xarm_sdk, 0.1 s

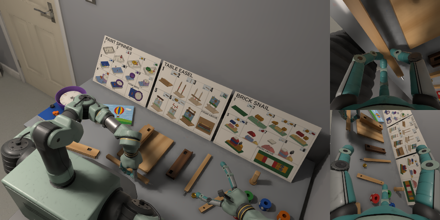R 359 -382 244, 58 70 -41, 80 -56 19, 142, tips 0 -82 147, 71 41 147, -71 41 147. L 342 -15 61, 0 0 -100, 99 -13 0, 13, tips 0 21 147, 7 -9 143, -7 -9 143. Camera -224 -400 1129, 65 29 -70, 46 -88 7
right.set_servo_cartesian([359.0, -382.3, 244.5, 155.9, -63.0, 76.7])
right.set_gripper_position(850)
right.move_thumb(0.0, -81.8, 146.7)
right.move_index(70.7, 40.7, 146.7)
right.move_middle(-70.7, 40.7, 146.7)
left.set_servo_cartesian([341.5, -14.6, 60.6, -180.0, 0.1, 82.8])
left.set_gripper_position(80)
left.move_thumb(0.0, 21.5, 147.0)
left.move_index(7.3, -8.5, 143.0)
left.move_middle(-7.3, -8.5, 142.8)

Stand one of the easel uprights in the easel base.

right.set_servo_cartesian([358.9, -383.0, 256.9, 155.7, -63.0, 76.9])
left.set_servo_cartesian([341.0, -14.6, 73.0, -180.0, 0.1, 82.8])
left.set_gripper_position(0)
left.move_thumb(0.0, -0.7, 136.0)
left.move_index(9.1, 7.4, 139.0)
left.move_middle(-9.2, 7.4, 138.8)
